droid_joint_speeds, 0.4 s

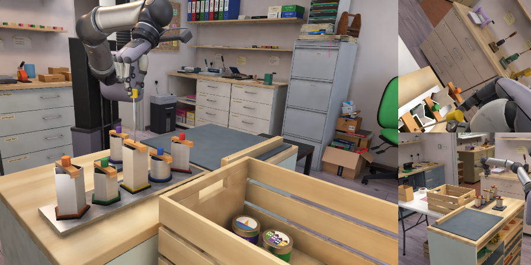R joints 150 54 19 56 -94 -92 84, 440 -587 248, -1 -1 -100, -24 -97 1, 4, tips 13 27 104, 13 50 106, 6 37 53, -8 36 47. Torso joints 735. Base. Camera 759 -1126 340, -28 92 -28, 95 30 5

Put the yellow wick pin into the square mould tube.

[-0.01, 0.04, -0.03, 0.08, -0.01, 0.04, 0.07, 1.00, 0.000, 0.000, 0.000, 0.000, 0.000, 0.000, 0.000, 0.000, 0.000, 0.000, 0.000, 0.000, 0.000, 0.000, 0.000, 0.000]
